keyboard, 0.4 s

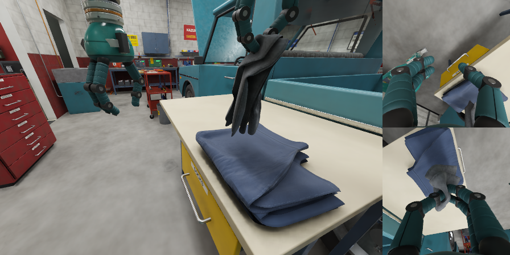R 118 -31 286, 0 99 15, -100 0 -3, 0, tips 0 -8 145, 12 8 147, -12 7 147. L -155 87 307, 0 100 -1, 47 1 88, 46, tips 0 32 145, 12 -31 147, -12 -31 147. Base. Head 0 26. Camera 1070, 0 43 90, 100 0 0

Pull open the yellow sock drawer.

L> x1 B 2 13 -0.2
